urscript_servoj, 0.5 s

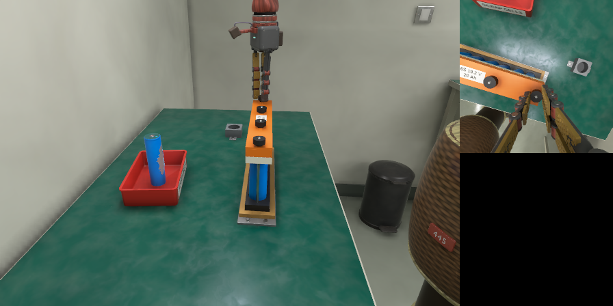R joints 47 20 25 86 0 50 133, 447 -441 199, -1 0 -100, 2 -100 0, 23. Torso joints 293. Base. Camera 725 379 444, -19 -87 -45, -98 22 -1
servoj([0.8125, 0.3412, 0.4371, 1.4975, -0.0039, 0.8681, 2.3161])
rq_move(211)
set_torso([0.293])
set_base([0.000, 0.000, 0.0000])

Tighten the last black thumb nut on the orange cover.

servoj([0.8100, 0.3390, 0.4405, 1.4962, -0.0101, 0.8663, 2.9327])
rq_move(189)
set_base([0.000, 0.000, 0.0001])
